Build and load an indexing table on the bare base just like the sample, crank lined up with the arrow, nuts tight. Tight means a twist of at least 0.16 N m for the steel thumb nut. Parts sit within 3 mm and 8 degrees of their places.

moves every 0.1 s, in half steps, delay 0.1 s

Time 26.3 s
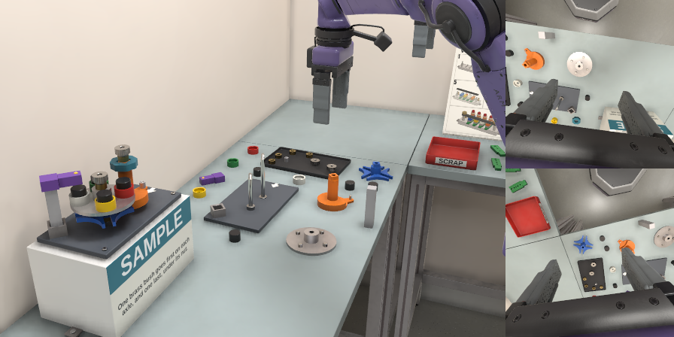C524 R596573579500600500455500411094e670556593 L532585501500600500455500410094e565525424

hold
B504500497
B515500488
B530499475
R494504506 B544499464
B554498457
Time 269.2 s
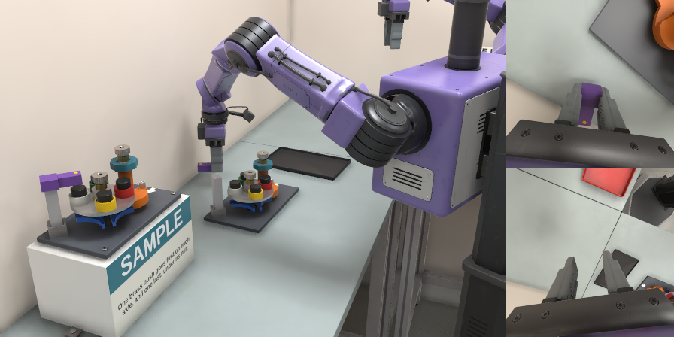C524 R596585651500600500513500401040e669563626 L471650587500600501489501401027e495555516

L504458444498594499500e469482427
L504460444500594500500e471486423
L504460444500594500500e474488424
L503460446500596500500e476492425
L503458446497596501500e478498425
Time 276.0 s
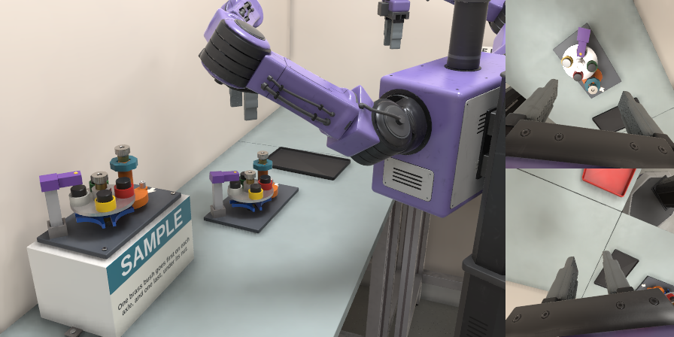C524 R596585651500600500513500401040e669563626 L489601555500600500467499595094e488549471

hold
hold
hold
hold
hold
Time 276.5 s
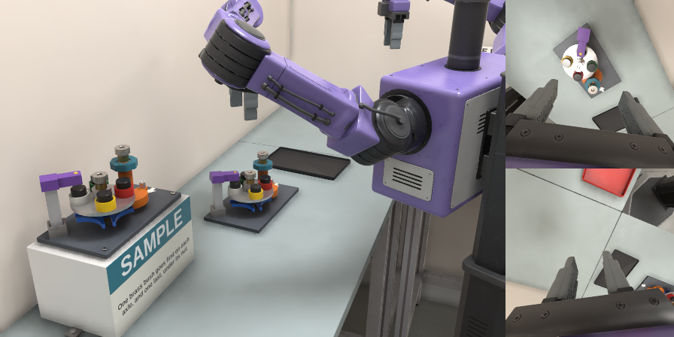C524 R596585651500600500513500401040e669563626 L489601555500600500467499595094e488549471

done
